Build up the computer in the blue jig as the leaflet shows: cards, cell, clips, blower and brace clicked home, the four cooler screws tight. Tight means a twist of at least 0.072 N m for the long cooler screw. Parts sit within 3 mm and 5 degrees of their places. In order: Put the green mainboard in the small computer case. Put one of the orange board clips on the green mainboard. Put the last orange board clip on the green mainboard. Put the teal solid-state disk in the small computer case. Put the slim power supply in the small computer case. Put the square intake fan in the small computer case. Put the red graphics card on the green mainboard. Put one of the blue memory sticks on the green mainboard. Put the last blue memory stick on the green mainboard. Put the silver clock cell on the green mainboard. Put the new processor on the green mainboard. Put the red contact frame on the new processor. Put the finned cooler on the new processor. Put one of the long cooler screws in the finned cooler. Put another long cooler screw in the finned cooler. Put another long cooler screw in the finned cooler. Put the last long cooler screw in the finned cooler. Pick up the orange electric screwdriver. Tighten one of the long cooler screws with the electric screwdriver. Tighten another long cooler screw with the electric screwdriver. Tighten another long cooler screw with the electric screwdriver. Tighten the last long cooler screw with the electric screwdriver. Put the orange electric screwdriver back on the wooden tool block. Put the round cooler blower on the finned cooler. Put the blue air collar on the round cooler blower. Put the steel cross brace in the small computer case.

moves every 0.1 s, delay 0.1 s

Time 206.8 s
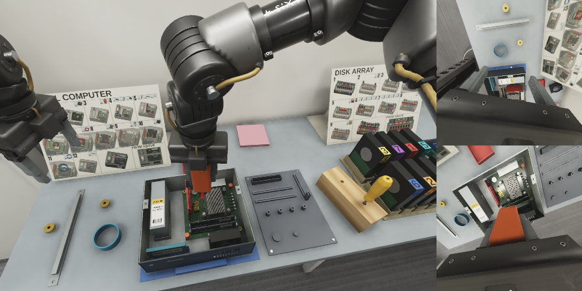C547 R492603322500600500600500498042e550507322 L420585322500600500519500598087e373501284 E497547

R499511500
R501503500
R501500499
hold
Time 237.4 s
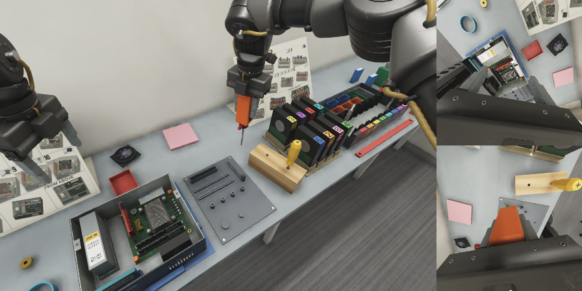C547 R523598379500600500582500442042e554516328 L420585322500600500519500598087e371501281 E497547

B500500454
B499500467
R498498499 B500500482
R497498499 L498500498
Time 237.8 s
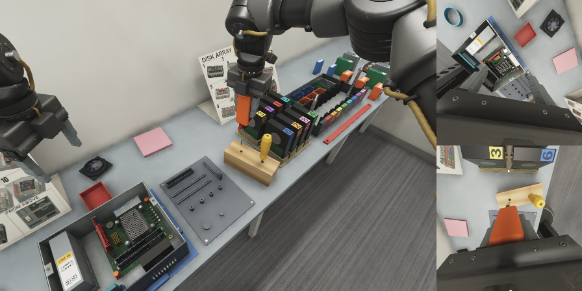C547 R522599379500600500582500442042e556516326 L420585322500600500519500598087e372501284 E497547

L497500498
R498499500500499500500
hold
hold
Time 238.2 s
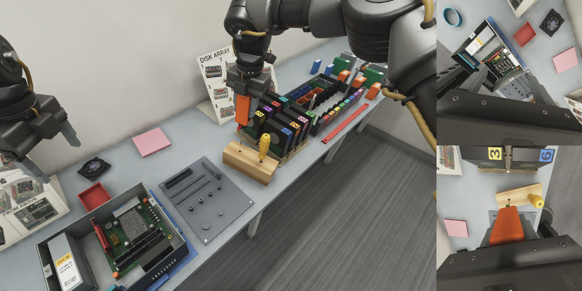C547 R522598379500600500582500443042e556516326 L419585322500600500519500598087e373501284 E497547

hold
hold
hold
R499500499
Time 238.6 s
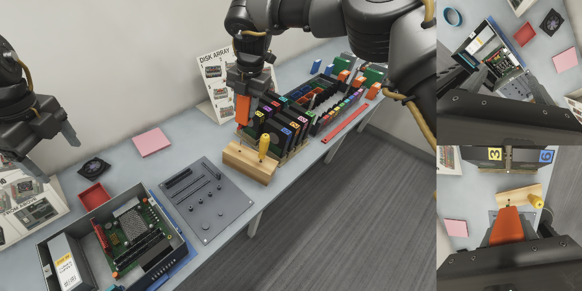C547 R522598379500600500582500443042e556516326 L419585322500600500519500598087e372501284 E497547

R499503499
R500507499
R500510499
R500509499
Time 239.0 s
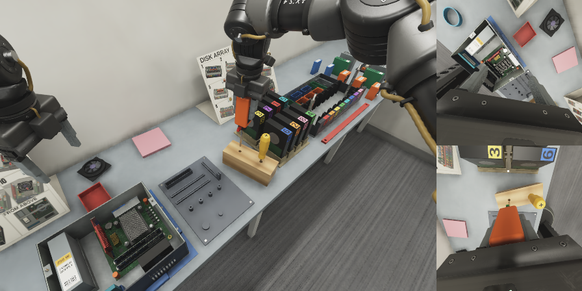C547 R522602379500600500582500443042e556518327 L419585322500600500519500598087e372501284 E497547

R500506499
hold
hold
hold
